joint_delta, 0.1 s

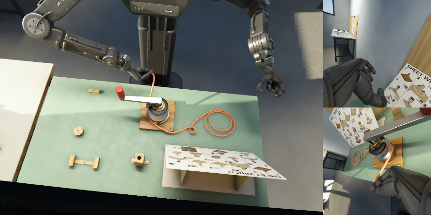R joints 58 52 -116 126 28 -13 134, 252 -1 928, -48 85 -23, 70 21 -68, 0, tips 12 41 103, 19 36 103, 5 40 104, -8 36 47, -18 35 43. L joints -42 46 39 134 16 -54 116, 413 469 1081, 79 -21 -57, -26 -97 0, 26, tips 13 -13 90, 14 -66 91, 6 -37 62, -9 -34 55, -19 -34 49. Torso joints 827. Camera 840 64 1819, -41 0 -91, -9 100 4

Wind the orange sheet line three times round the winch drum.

R571344527529591269553500t505528482i495487493m498484490r500500500l500499500 L499500501500501501499501t500500501m500500500r500500499l500500499
